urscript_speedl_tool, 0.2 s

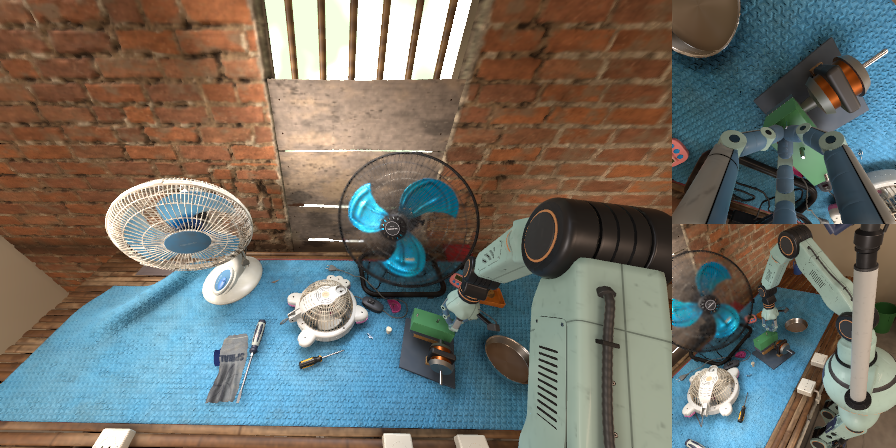R 386 712 394, 0 100 0, -100 0 -2, 0, tips 0 -9 144, 7 4 144, -5 5 144. Base. Camera 1569, 0 60 80, 100 0 0

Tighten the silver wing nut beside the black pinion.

speedl(in_tool([-0.005, -0.003, 0.000, -0.01, -0.01, 2.00]), a=5)
rq_move(255)
set_thumb([0.000, 0.000, 0.000])
set_index([0.000, 0.000, 0.000])
set_middle([0.000, 0.000, 0.000])
set_base([0.000, 0.000, 0.00])
